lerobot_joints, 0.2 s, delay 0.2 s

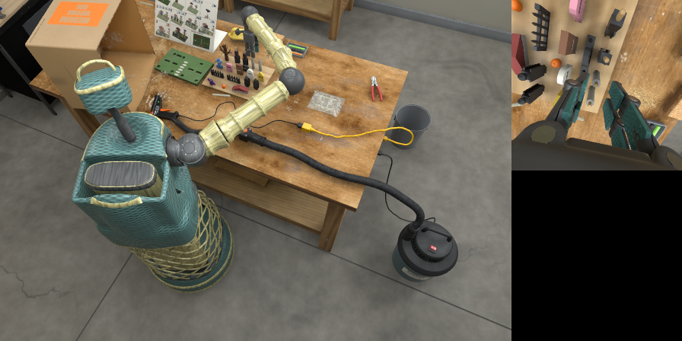R joints 113 59 70 89 -78 -90 -37, 790 -454 1012, 0 0 -100, 91 -41 0, 34. Torso joints 587. Base. Camera -813 -590 2486, 50 6 -86, 2 -100 -6
{"j1.pos": 112.9, "j2.pos": 58.8, "j3.pos": 69.6, "j4.pos": 89.1, "j5.pos": -78.2, "j6.pos": -89.7, "j7.pos": -37.4, "grip.pos": 30, "t1.pos": 587.3, "forward.pos": 0.0, "left.pos": 0.0, "turn_left.pos": 0.0}

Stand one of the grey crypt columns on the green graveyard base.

{"j1.pos": 112.7, "j2.pos": 58.9, "j3.pos": 69.2, "j4.pos": 89.4, "j5.pos": -78.3, "j6.pos": -89.1, "j7.pos": -37.2, "grip.pos": 30, "t1.pos": 587.2, "forward.pos": 0.0, "left.pos": 0.0, "turn_left.pos": 0.0}
